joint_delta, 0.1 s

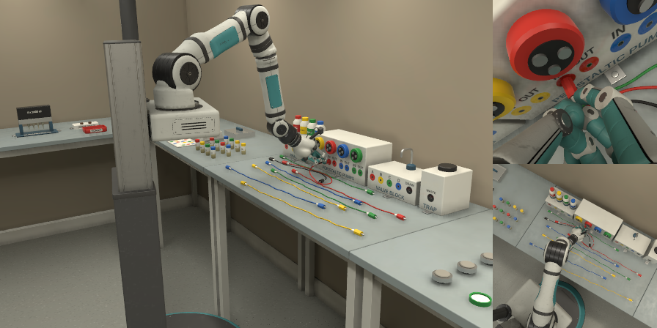R joints -29 59 108 -153 39 -12, 648 244 56, 77 10 -63, -62 -16 -77, 21, tips 0 31 92, 9 -1 147, -3 -10 126, 7 -12 109, -10 1 147. Torso joints 767. Base. Camera -124 -1477 578, 25 93 -27, 96 -27 -3

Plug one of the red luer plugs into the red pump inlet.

R500500501501500499510t500497509i501500499m491492483r505495484l499500499 B500500500
